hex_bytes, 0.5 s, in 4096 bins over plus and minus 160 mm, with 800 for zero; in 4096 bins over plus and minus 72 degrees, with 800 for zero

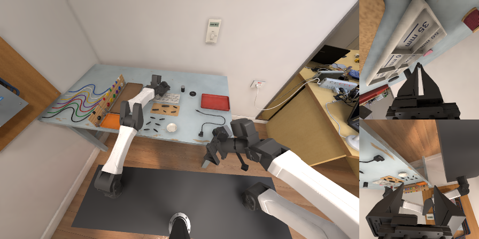R 139 544 198, -68 67 30, -54 -19 -82, 75. L -128 669 742, 35 58 73, -64 -43 64, 7. Camera 716, 0 82 58, 100 0 0

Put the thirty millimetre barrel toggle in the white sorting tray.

8008008008008008000008B077E8E88057EE7F3F86
